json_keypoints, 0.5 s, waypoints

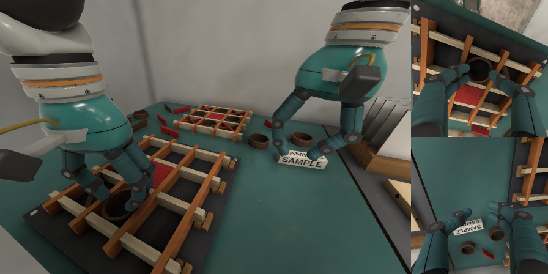R 426 -107 919, 2 8 -100, 24 97 9, 28, tips 0 -23 145, 12 22 147, -12 22 147. L 320 170 875, 0 1 -100, -6 100 1, 34, tips 0 26 145, 12 -26 147, -12 -26 147. Base. Head 10 30. Camera 197 15 1058, 85 15 -50, 17 -99 0
{"right": {"points": [423.2, -116.9, 1038.1, 420.0, -129.7, 916.4, 431.3, -83.8, 920.6], "thumb": [0.0, -23.0, 145.4], "index": [11.5, 21.6, 146.8], "middle": [-11.5, 21.6, 146.8]}, "left": {"points": [319.4, 169.6, 995.0, 318.1, 197.3, 875.2, 321.3, 143.2, 874.9], "thumb": [0.0, 25.5, 145.4], "index": [11.5, -25.6, 147.2], "middle": [-11.5, -25.8, 147.1]}, "base": [0.0, 0.0, 0.000], "head": [0.170, 0.525]}

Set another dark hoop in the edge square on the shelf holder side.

{"right": {"points": [520.2, -163.5, 1027.2, 516.7, -198.9, 905.1, 525.1, -115.0, 909.7], "thumb": [0.0, -41.0, 145.4], "index": [11.5, 40.6, 146.8], "middle": [-11.5, 40.6, 146.8]}, "left": {"points": [377.6, 243.8, 1043.1, 376.7, 271.7, 923.4, 379.8, 218.4, 922.8], "thumb": [0.0, 25.8, 145.4], "index": [11.5, -25.3, 147.1], "middle": [-11.5, -25.0, 146.5]}, "base": [0.1, 0.1, 0.000]}
